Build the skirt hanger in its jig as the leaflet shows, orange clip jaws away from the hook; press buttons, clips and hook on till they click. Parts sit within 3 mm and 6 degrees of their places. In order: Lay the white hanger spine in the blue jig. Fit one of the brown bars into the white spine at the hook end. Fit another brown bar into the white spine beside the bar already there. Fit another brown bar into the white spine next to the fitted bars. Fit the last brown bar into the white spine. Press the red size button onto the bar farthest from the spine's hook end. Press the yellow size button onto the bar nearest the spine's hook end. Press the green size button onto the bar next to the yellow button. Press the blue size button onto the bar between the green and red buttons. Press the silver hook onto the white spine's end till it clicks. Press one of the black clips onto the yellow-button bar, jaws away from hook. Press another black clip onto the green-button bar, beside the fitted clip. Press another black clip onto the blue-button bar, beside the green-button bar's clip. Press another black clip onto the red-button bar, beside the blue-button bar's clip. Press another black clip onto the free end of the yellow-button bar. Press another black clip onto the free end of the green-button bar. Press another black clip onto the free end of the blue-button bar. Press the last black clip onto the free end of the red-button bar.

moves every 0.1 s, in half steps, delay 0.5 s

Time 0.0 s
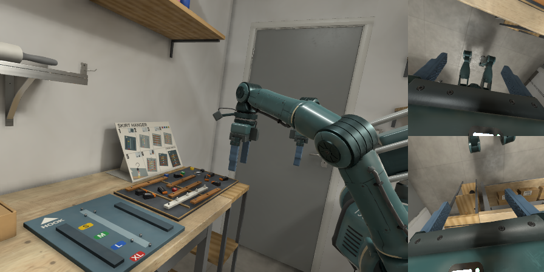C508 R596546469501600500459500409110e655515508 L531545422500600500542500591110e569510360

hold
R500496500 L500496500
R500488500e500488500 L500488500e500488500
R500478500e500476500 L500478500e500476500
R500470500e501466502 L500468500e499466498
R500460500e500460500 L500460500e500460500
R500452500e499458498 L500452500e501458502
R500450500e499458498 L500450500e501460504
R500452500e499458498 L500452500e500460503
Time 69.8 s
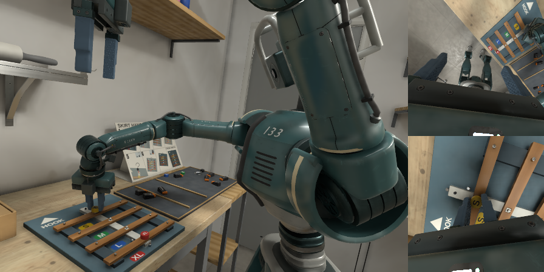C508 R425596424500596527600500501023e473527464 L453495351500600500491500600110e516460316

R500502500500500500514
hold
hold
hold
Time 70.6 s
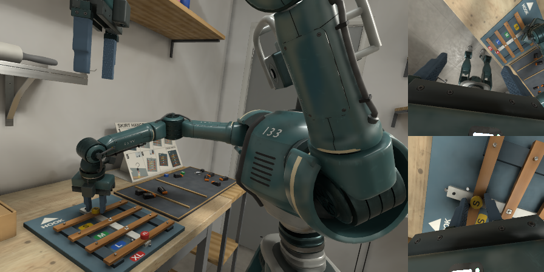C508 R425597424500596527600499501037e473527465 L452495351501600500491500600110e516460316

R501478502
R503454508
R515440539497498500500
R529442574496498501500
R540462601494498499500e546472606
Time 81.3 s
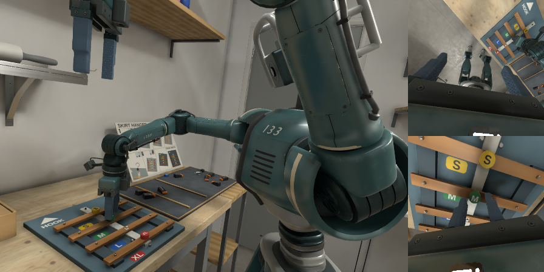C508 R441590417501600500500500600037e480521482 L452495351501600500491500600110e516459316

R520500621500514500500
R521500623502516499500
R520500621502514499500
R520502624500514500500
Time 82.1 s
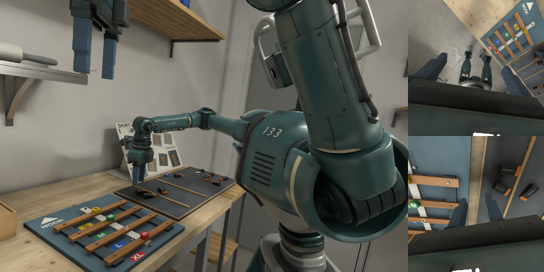C508 R449583466501600499522501598037e510520513 L452495351501600500491500600110e516460316

R519500619500514500500
R518502622502514499500
R518502622502516499500
R519502619501516502500
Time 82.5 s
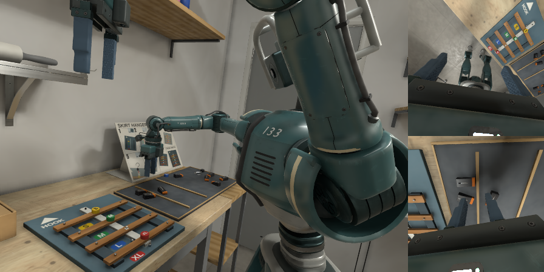C508 R453583493500600499533501595037e525522519 L452495351501600500491500600110e516460316

R520512618501514502500
R519524604502512499500e492496499
R510534565502510499500e487496500
R502540529e489500499
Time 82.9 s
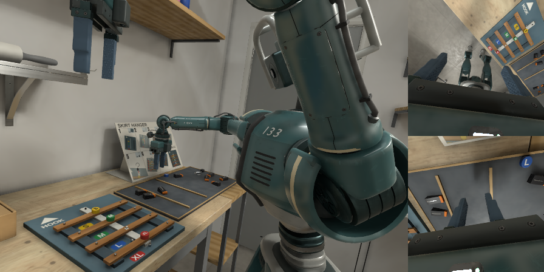C508 R457583520501600498543501590037e532523521 L452495351501600500491500600110e516460316

R499526508501502502500
hold
hold
hold
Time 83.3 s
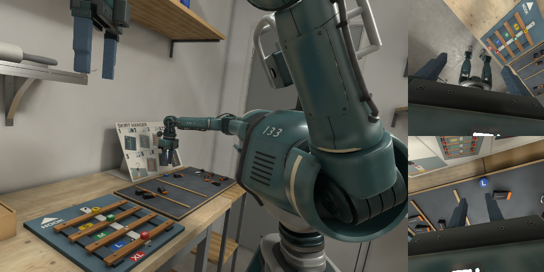C508 R461587544501600498552501585037e532523521 L453495351501600500491500600110e516459316

hold
hold
R499500498
hold
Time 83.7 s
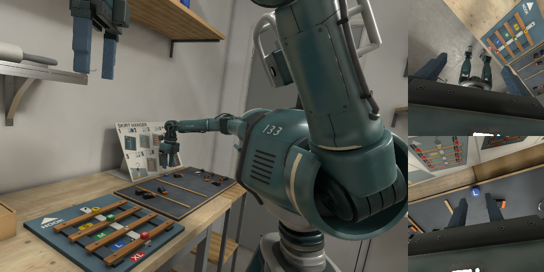C508 R461591546500600499554501584037e531523521 L452495351501600500491500600110e516459316

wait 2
R500520497500498497500
R500540497
R502546499499500498500
R502542499
R500530500
R500518500
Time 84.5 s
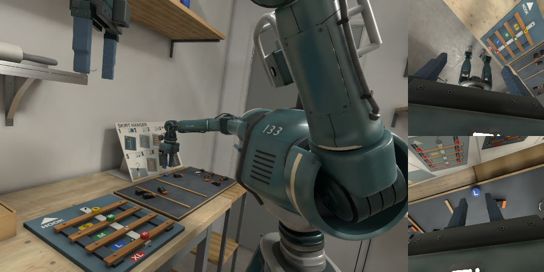C508 R461593545500600499553501585037e530523521 L453495351501600500491500600110e516459316

R500508500
hold
R500500500
R500500500500500500477
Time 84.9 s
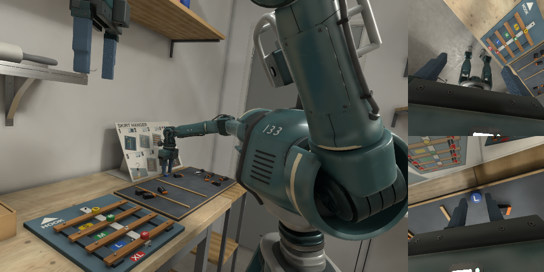C508 R461601545501600498553501585037e528524520 L452495351501600500491500600110e516459316

hold
hold
hold
hold
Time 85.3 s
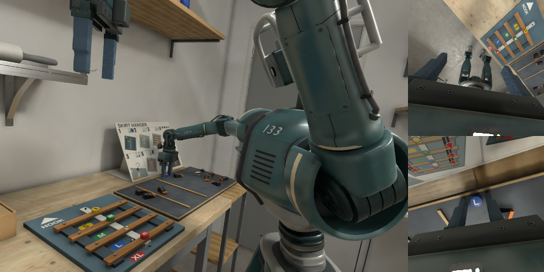C508 R461603545501600498553501585037e527525520 L452495351501600500491500600110e516459316

hold
hold
hold
R500476500
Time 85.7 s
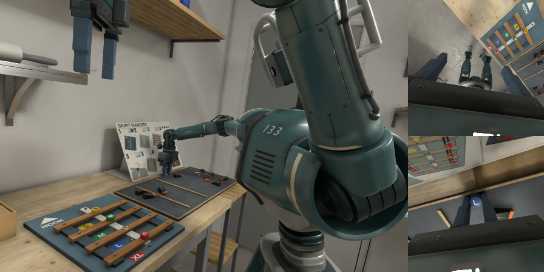C508 R461603545501600498553501585023e527525520 L452495351501600500491500600110e516459316

R499448496
R498422471
R498412441
R496438410500498500500
R495470382
R494488368
R493498366
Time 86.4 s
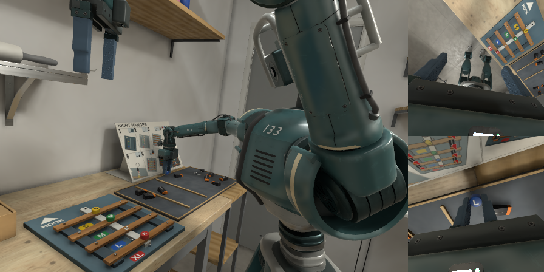C508 R461595544501600498553501585023e531523521 L452495351501600500491500600110e516459316

R493502364
R495502365497498500500
R494502368e453490488 Le501500502
R493502366500498500500
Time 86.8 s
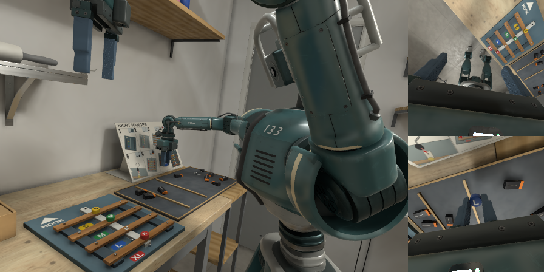C508 R460583523501600499552500585023e535522522 L452495351501600500491500600110e516459316

R492498365
R496502367
R496502367497498500500
R494500368
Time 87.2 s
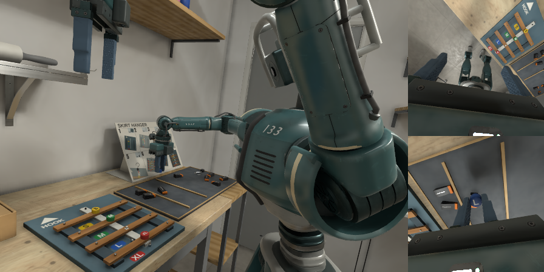C508 R459583493501600499552500586023e527522520 L452495351501600500491500600110e516459316

R494500368e411490440
R494500368e412486429 Le499502498
R495500365498498501500e414490417
R496502370e423498413
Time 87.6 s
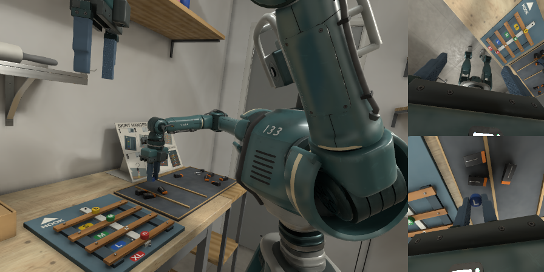C508 R458583460501600500550500586023e511520513 L452495351501600500491500600110e516459316

R494512374e430504405
R495526385e441514407
R497540424e464518437
R500546467
